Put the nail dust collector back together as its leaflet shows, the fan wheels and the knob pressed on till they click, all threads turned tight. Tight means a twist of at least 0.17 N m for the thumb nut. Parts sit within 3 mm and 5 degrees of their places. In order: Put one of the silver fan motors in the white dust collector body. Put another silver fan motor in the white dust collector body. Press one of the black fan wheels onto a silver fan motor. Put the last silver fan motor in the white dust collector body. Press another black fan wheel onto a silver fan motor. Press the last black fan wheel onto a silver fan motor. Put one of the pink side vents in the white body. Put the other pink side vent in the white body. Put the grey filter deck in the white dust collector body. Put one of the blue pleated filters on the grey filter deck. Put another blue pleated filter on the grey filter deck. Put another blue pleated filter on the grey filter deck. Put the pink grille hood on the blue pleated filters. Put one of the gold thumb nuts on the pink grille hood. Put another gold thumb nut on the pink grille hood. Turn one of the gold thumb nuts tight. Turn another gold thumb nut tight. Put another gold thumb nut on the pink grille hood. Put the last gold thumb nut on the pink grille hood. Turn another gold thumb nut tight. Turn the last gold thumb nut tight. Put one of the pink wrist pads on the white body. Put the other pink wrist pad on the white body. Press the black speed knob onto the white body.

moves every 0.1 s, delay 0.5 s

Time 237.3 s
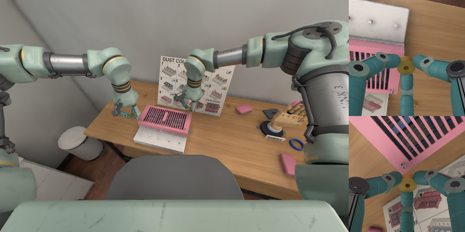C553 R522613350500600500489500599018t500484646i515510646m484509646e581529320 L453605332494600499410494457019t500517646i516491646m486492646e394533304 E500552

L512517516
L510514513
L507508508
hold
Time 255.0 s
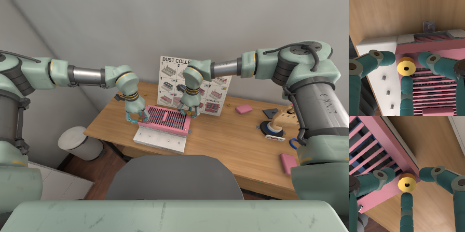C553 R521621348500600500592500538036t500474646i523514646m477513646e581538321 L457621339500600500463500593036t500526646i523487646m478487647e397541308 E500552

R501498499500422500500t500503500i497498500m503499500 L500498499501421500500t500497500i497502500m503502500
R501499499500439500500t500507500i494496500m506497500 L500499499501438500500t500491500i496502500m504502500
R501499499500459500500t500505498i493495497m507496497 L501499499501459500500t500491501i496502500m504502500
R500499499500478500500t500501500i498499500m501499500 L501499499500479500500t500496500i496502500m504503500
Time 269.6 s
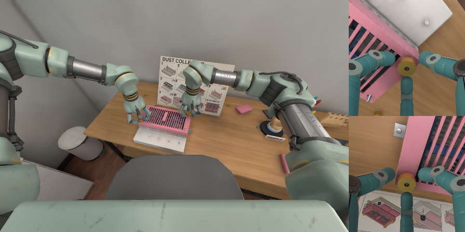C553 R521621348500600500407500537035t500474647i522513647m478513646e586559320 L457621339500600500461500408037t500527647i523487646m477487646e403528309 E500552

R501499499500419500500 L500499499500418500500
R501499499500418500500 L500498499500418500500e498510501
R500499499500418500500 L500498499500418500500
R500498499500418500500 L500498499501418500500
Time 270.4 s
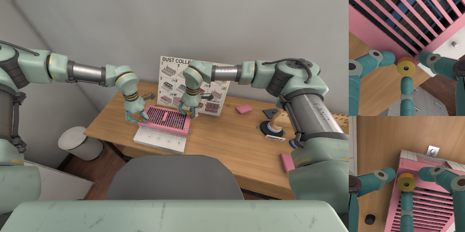C553 R521621348500600500468500405036t500474647i523513647m478513646e585548321 L457621339500600500594500467037t500527647i523487646m477487646e400534308 E500552

R501499499500418500500 L500499499500418500500
R500498499500418500500 L500499499500418500500
R500498499500418500500 L500499499500418500500
R500498499500418500500 L501499499500418500500e498513500
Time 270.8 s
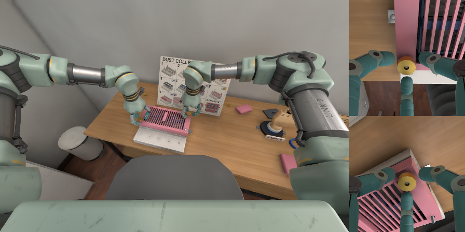C553 R521621348500600500549500413036t500474647i523513647m478513646e584544321 L457621339500600500588500547037t500527647i523487646m477487646e398538308 E500552

R501499499500419500500 L501498499500418500500
R501499499500419500500 L501498499500419500500
R501499499500419500500 L501498499500419500500
R500498499500418500500 L501498499501419500500
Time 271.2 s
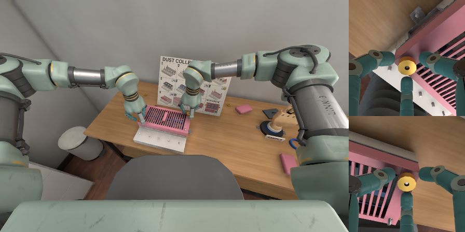C553 R521621348500600500597500477036t500474647i523513647m478513646e582540321 L457622339500600500524500597037t500527647i523487646m477487646e397542308 E500552

R500499498500418500500 L500499498500418500500
R500499499500418500500 L500499498500418500500
R501499499500418500500 L500499498500418500500
R501499499500418500500 L500499499500418500500
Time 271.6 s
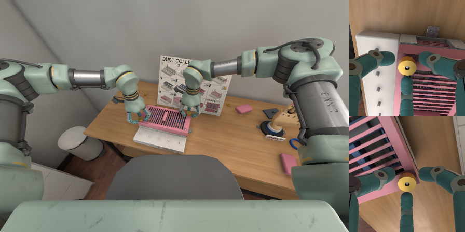C553 R521621349500600500582500557036t500474647i523513647m478513646e581536321 L457621339500600500444500583037t500527647i523487646m477487646e396546308 E500552

R501498499500429500500t500506500i496498500m504498500 L501499499500429500500t500494500i494504500m507504500
R501498499500449500500 L501499499500449500500i492505500m509505500
R500498499500470500500t500506500i496498500m504498500 L501499499500470500500t500494500i496502500m504503500
R501499499500485500500t500505500i495498500m504498500 Lt500494500i496502500m504502500
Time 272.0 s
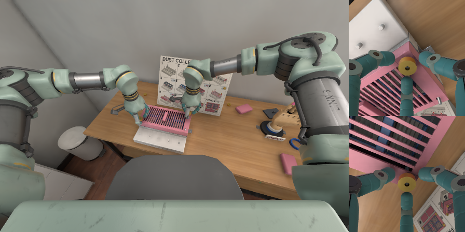C553 R521621348500600500513500599036t500474647i523513647m478513646e580534321 L457621339500600500401500515037t500527647i523487646m477487646e395551307 E500552

Ri496498500m504498500 L500498499500494500500t500497499i497502499m504503498
Rt500502499i498499500m502499500 Lt500491495i488507494m513508493
Rt500508496i493496496m508496496 Lt500486492i482511489m520512488
R500499499t500516492i483490490m517490490
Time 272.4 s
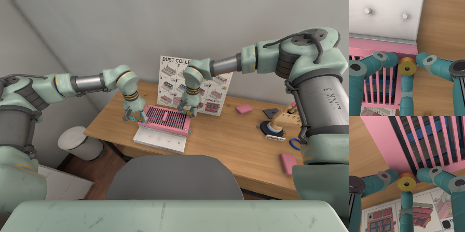C553 R521621348500600500453500588027t500480647i520511647m481511646e579532321 L457621339500600500411500454024t500521647i517490646m483490647e395556307 E500552

Rt500521488i476486484m524486484 Lm519511488
Rt500516492i483490489m517490489
Li483509489
Rt500518491i480488488m520489488 L500497499
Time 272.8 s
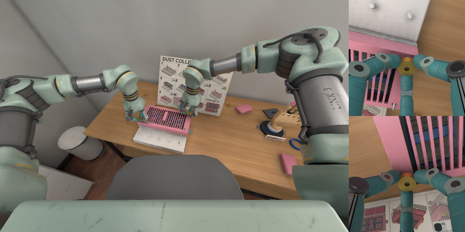C553 R521621348500600500448500586021t500482647i516509646m484509646e579532321 L457621339500600500414500450019t500517645i515492646m485491646e395556307 E500552

Rt500520489i477487485m522487485 L500496499
Rt500522488i475486483m525486483
Li483508490m518512488
Lt500485492i480509488m521513486
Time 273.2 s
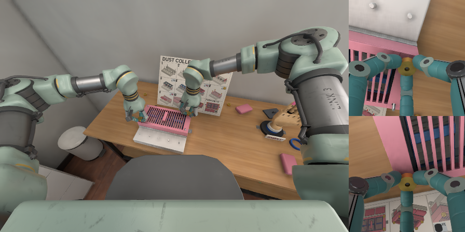C553 R521621348500600500448500586018t500483646i515509645m485508645e579532321 L457621339500600500414500450018t500517645i515492645m485491646e394556306 E500552

Lt500483490i477511485m524515483
Lt500481489i475512483m526516481
R500498499501502500500 L500497499500501500500
R500499499501508500500 L500498499500508500500
R500500499500518500500 L500499499500518500500
R500500499500537501500 L500499499501536500500t500484492i478510486m523515484
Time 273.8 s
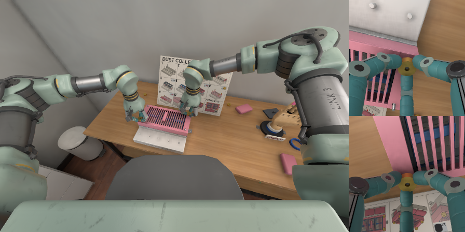C553 R521621348500600500448500586017t500484646i515509645m485508645e579532321 L457621339500600500414500450018t500517645i514492645m485491646e394556306 E500552

R500500499500556501500 L501498499500553500500t500488494i483508490m519512488e503484503
R500500499500570500500 L501498499500567500500
R500500499500578500500i476484483m525487483 L501498500500574501500i483508490
R500500499500580500500 L500499500500576500500
R500500499500581500500 L500498499500577500500
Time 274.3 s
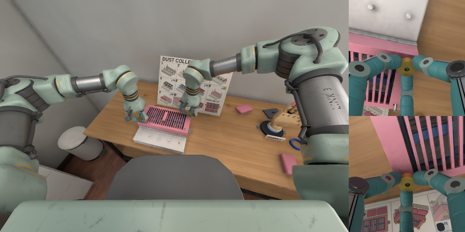C553 R521621348500600500456500590017t500484646i515509645m485508645e579533321 L457621339500600500409500458017t500516645i514492645m485491646e394556307 E500552

R500500499500581500500 L501498499500577500500t500486493i481508489m520512487
R500499500500582500500 L501498499500578500500t500487494i483508490m519511488
R500500500500582500500 L501498499500578500500
R501499499501582500500 L501498499500578500500t500486493i481508489m520512487
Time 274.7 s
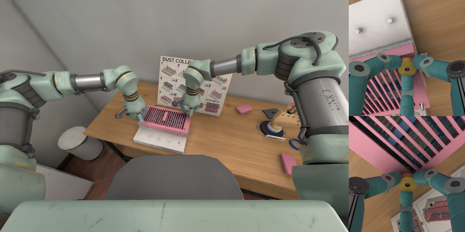C553 R521622348500600500522500598017t500484646i515509645m486508645e580535321 L457622339500600500402500521018t500517645i514492645m485492646e395550307 E500552

R501499499501581500500 L501498499500578500500t500484492i479510487m523513485
R501499499500581500500i474487483 L501498499500578500500t500481490i476511485m525515482e507483503
R501499499500581500500i473490483m522482483 L501498499500578500500t500480489i475512483m527515481
R501499499500581500500 L501498498500578500500t500483491i478510486m524514484
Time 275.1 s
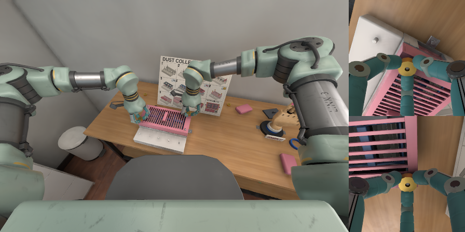C553 R521622348500600500587500550017t500484646i515508645m486509645e581538321 L457622339500600500446500584018t500517645i514492645m485492646e396546308 E500552

R501499498500581500500i472492483m521480483 L501498498500578500500t500486493i482508489m521512487
R501499498500581500500 L501498498500577500500t500488494i483507491m519511488
R501499498500582500500i472492483m521479483 L501498498500577500500t500485492i481509488m522512485
R501499498500582500500 L501498498500577500500t500483491i478511486m525514483
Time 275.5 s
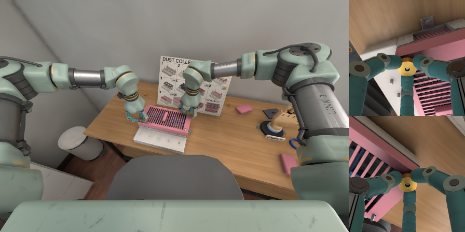C553 R521622348500600500595500470017t500485646i517505645m488512645e583541321 L457622339500600500522500598017t500517645i514492645m485492646e397541308 E500552

R501499498500582500500i472493483m521479483 L501498498500578500500t500481489i476512483m527515480
R501499498500581500500 L501498498500578500500
R500499498500581500500 L501498498500578500500t500483491i478511486m525513483
R500499498500581500500i472493483m521479482 L500498498500578500500t500481490i477514484m528514481
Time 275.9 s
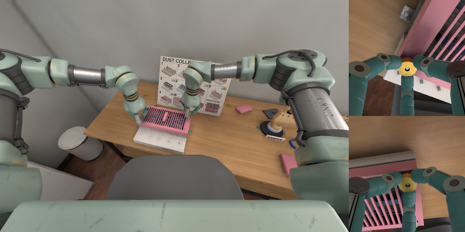C553 R521622348500600500543500410017t500485646i516505645m487511645e584545321 L457622339500600500585500553018t500517645i514492645m485492646e399537308 E500552

R500499498500581500500 L500498498501578500500i478517484m529510481
R500499498500582500500t501521488i471494483m521478482 L500497499501578500500t500483490i481521483m530507481
R500499498500582500500 L500497499500578500500i483523484m530504482e508488502
R499499498500582500500t501520488i471496483m520477482 L500497499500578500500i484524484m531502482
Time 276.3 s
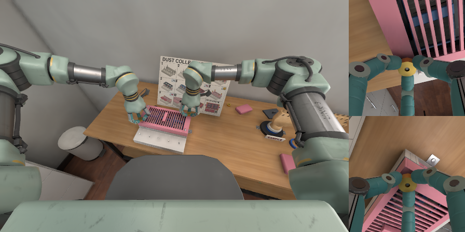C553 R521622348500600500462500408017t500485646i516506645m487511645e585549321 L457622339500600500597500477018t500517645i512490645m484494646e400534308 E500552

R499499499500582500500 L500497499500578500500i484525483m532501482
R499499499500578501500t501520488i470499483m518474482 L500497500500575500500t499483491i485527484m532500482
R499499499500559501500t501520488i469501483m517472481 L500497500500557500500
Lt499483490i486530483m533498482
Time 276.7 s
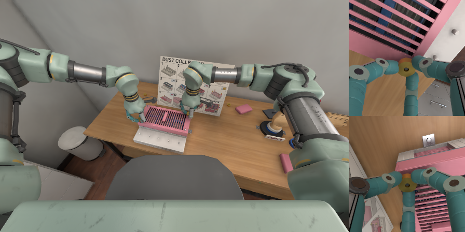C553 R521622348500600500406500465017t500485646i516505645m487511645e585555321 L457622339500600500552500415017t500516645i509486644m483499645e401532309 E500552

R500498500501517500500t501521488i470505485m515468481 L503497499500517500500t499483490i487532482m530494484
R502498502501507500500t501521488i473508487m515467481 Lt499483490i488534482m529492485
Rt501522488i477503488 Lt499482490i488534482
Rt501522488i479500489m515467481 Lt499481490i488535481m526496486
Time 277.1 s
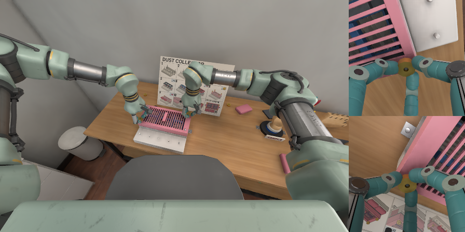C553 R521622348500600500410500544017t500484646i516502644m489514645e586561320 L456622339500600500478500403017t500516645i508484644m484501644e402529309 E500552

Lt499481489m526496486
Rt501518491i487495492m514474486 Lt499485492i489527486m520499489
R504497502t500506498i494500498m506493497 L504496496t500495498i495508497m506500498
Rt500499500i500501500m499500500 L504495496t500501500i501500500m499500500
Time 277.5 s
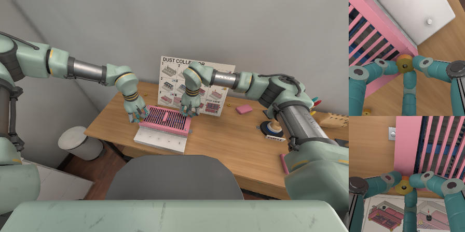C553 R521622348500600500422500562015t500483646i509508643m488513645e586562320 L457622340500600500457500410014t500516645i509485644m489497643e404528309 E500552

R504496501t500498500i501502500m498501500 Lt500502500i502499500m499499500
Rt500497499i501502499m496500500 Lt500503499i504499500m499498499
Rt500496499i501503499m495500500 Lt500503499i505499500m500497499
Rt500494500i506504501m492500501 Lt500506500i509501501m495493500
Ri508505501m491499501 L501499498t500505501i509502501m493491501
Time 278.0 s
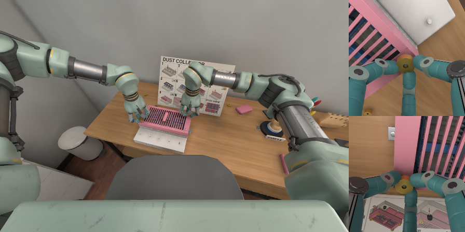C553 R521622348500600500422500563018t500482647i512508644m489515645e586562320 L457622339500600500457500410018t500518645i509484645m486497644e404528309 E500552

Rt500497501i508504502m495498501 Lt500504502i508503502m493490502
R500499499500497500500t500498500i504501501 Lm497495502
R500499499500481500500t500499500m499499500 Li503502501m499499501
R500499499500462500500
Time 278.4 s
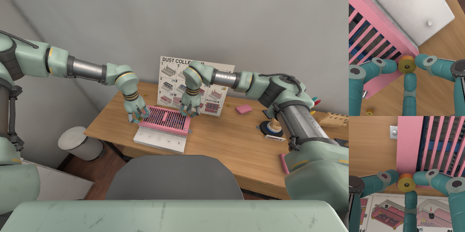C553 R521622348500600500423500563027t500477646i516511645m483516645e586562320 L457621339500600500456500410026t500522645i514483645m482494644e403528309 E500552

R501499499500446500500 Lm501501500
R501499499500438500500
R501498499500435500500
R501499499500434500500
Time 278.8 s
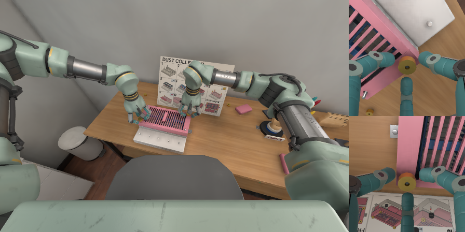C553 R521622348500600500420500561036t500474646i523514646m478514646e586561320 L457621339500600500457500410037t500526647i522486647m476486646e403528309 E500552

R500498499500434500500
R500499499500436500500t500504500i497498500m503498500
R500498499501449500500t500510500i491495500m509494500
R500499498501465500500t500507498i491495497m509494497
